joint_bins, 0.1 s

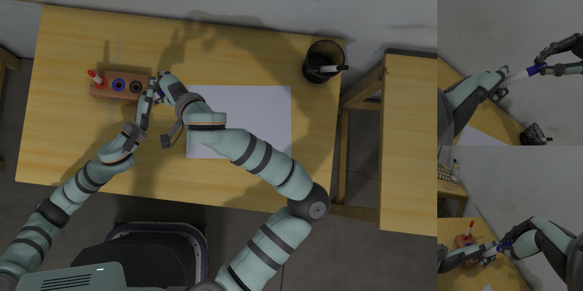R joints 88 65 -41 107 101 -79 66, 580 -110 308, 9 33 -94, 90 38 21, 6, tips 15 30 104, 21 46 105, 5 50 105. L joints 50 3 -31 102 4 -47 135, 586 -129 226, 31 -95 7, -95 -31 8, 0, tips 46 -84 66, 18 -38 58, 4 -42 54. Torso joints 147. Base. Camera 362 -246 1398, 9 1 -100, 3 -100 0

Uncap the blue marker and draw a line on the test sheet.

128 128 128 128 128 128 128 27 128 127 128 128 129 128 128 128 128 128 128 128 128 128 128 128 0 128 128 128 128 128 127 128 128 128 128 128 128 128
